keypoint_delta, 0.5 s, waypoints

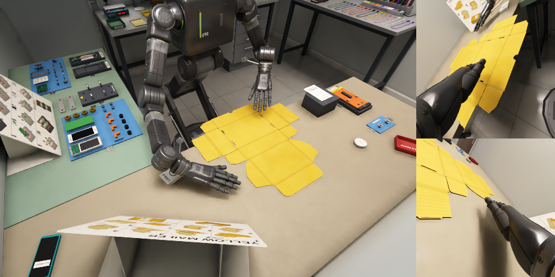R 14 742 461, 32 94 -5, 93 -33 -15, 29, tips 57 103 74, 26 141 100, 4 154 102, -18 145 98, -39 120 88. L 240 690 909, -1 100 -7, 16 7 98, 27, tips 55 -104 74, 26 -140 101, 4 -154 102, -18 -145 97, -39 -120 88. Base. Camera 1524, 0 73 69, 100 1 0

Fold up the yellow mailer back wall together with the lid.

R506514493512498498503498502t498501500i500503496m500499500r500500500l500502497 L429548502499502480469491482t500500500i500497496m500500500r500500500l500498497 B500500500
